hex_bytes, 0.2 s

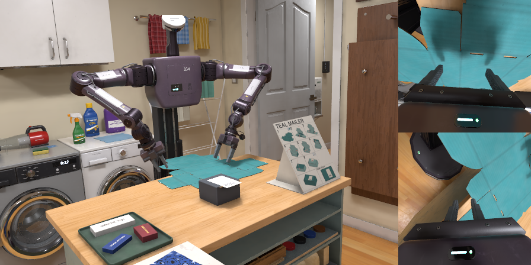R -202 471 1553, 38 90 22, 92 -40 4, 30. L 91 475 1672, -40 88 -24, 53 1 -85, 104. Base. Camera 1366, -1 20 98, 100 5 0

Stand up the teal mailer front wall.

80A7588E87CD8515C3BA18028048018008008000DF800800800
